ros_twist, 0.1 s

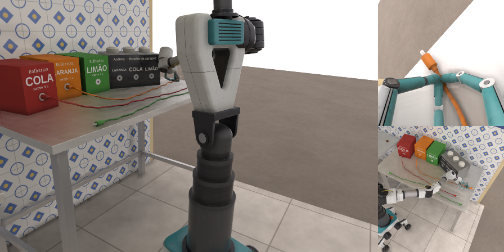R 865 -600 832, 43 -65 -62, -35 52 -78, 2, tips 0 -8 200, 7 3 200, -7 -1 199. Base. Camera -533 671 1178, 66 -67 -33, -70 -71 4

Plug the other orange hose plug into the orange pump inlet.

twist: {linear: {x: 0.000, y: -0.002, z: 0.033}, angular: {x: 0.00, y: 0.00, z: 0.00}}
gripper: {position: 0.000}
thumb: {thumb_x: 0.000, thumb_y: 0.012, thumb_z: 0.002}
index: {index_x: -0.010, index_y: -0.007, index_z: 0.001}
middle: {middle_x: 0.015, middle_y: -0.007, middle_z: -0.001}
cmd_vel: {linear: {x: 0.000, y: 0.000}, angular: {z: 0.00}}
